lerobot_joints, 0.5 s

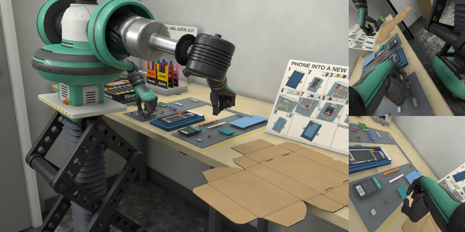R joints 35 85 -54 133 50 -43 34, 389 -231 95, 1 0 -100, 90 43 1, 2, tips 17 34 107, 18 60 108, 6 43 75, -10 40 66, -21 39 60. L joints 78 66 -110 121 92 -34 -44, 314 129 10, 1 0 -100, -4 100 0, 0, tips 18 -35 106, 19 -55 108, 6 -43 68, -10 -40 61, -21 -40 54. Torso joints 306. Base. Camera -534 -1125 522, 59 74 -32, 78 -63 -1
{"right_j1.pos": 35.1, "right_j2.pos": 85.1, "right_j3.pos": -54.3, "right_j4.pos": 133.0, "right_j5.pos": 50.2, "right_j6.pos": -42.9, "right_j7.pos": 33.9, "right_grip.pos": 3, "right_thumb_x.pos": 17.4, "right_thumb_y.pos": 34.1, "right_thumb_z.pos": 106.5, "right_index_x.pos": 18.3, "right_index_y.pos": 59.8, "right_index_z.pos": 108.0, "right_middle_x.pos": 6.1, "right_middle_y.pos": 43.3, "right_middle_z.pos": 74.6, "right_ring_x.pos": -9.9, "right_ring_y.pos": 40.4, "right_ring_z.pos": 66.2, "right_little_x.pos": -20.9, "right_little_y.pos": 39.4, "right_little_z.pos": 59.7, "left_j1.pos": 77.6, "left_j2.pos": 66.3, "left_j3.pos": -110.0, "left_j4.pos": 121.2, "left_j5.pos": 91.8, "left_j6.pos": -33.6, "left_j7.pos": -44.5, "left_grip.pos": 0, "left_thumb_x.pos": 18.1, "left_thumb_y.pos": -35.5, "left_thumb_z.pos": 105.9, "left_index_x.pos": 19.1, "left_index_y.pos": -55.3, "left_index_z.pos": 107.7, "left_middle_x.pos": 6.3, "left_middle_y.pos": -43.4, "left_middle_z.pos": 68.2, "left_ring_x.pos": -9.7, "left_ring_y.pos": -39.9, "left_ring_z.pos": 60.5, "left_little_x.pos": -20.7, "left_little_y.pos": -39.7, "left_little_z.pos": 54.5, "t1.pos": 305.9, "forward.pos": 0.0, "left.pos": 0.0, "turn_left.pos": 0.0}

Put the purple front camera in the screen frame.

{"right_j1.pos": 35.2, "right_j2.pos": 85.2, "right_j3.pos": -54.3, "right_j4.pos": 133.0, "right_j5.pos": 50.3, "right_j6.pos": -42.9, "right_j7.pos": 33.8, "right_grip.pos": 3, "right_thumb_x.pos": 17.3, "right_thumb_y.pos": 33.4, "right_thumb_z.pos": 106.6, "right_index_x.pos": 18.0, "right_index_y.pos": 59.3, "right_index_z.pos": 108.0, "right_middle_x.pos": 6.0, "right_middle_y.pos": 43.8, "right_middle_z.pos": 74.4, "right_ring_x.pos": -9.2, "right_ring_y.pos": 40.4, "right_ring_z.pos": 66.2, "right_little_x.pos": -20.6, "right_little_y.pos": 39.4, "right_little_z.pos": 59.8, "left_j1.pos": 82.2, "left_j2.pos": 55.3, "left_j3.pos": -107.7, "left_j4.pos": 114.7, "left_j5.pos": 95.1, "left_j6.pos": -36.3, "left_j7.pos": -38.8, "left_grip.pos": 0, "left_thumb_x.pos": 18.5, "left_thumb_y.pos": -39.1, "left_thumb_z.pos": 103.9, "left_index_x.pos": 19.6, "left_index_y.pos": -51.9, "left_index_z.pos": 105.9, "left_middle_x.pos": 6.4, "left_middle_y.pos": -44.4, "left_middle_z.pos": 64.7, "left_ring_x.pos": -9.7, "left_ring_y.pos": -40.9, "left_ring_z.pos": 58.5, "left_little_x.pos": -20.7, "left_little_y.pos": -40.7, "left_little_z.pos": 52.5, "t1.pos": 305.5, "forward.pos": 0.1, "left.pos": 0.0, "turn_left.pos": 0.0}
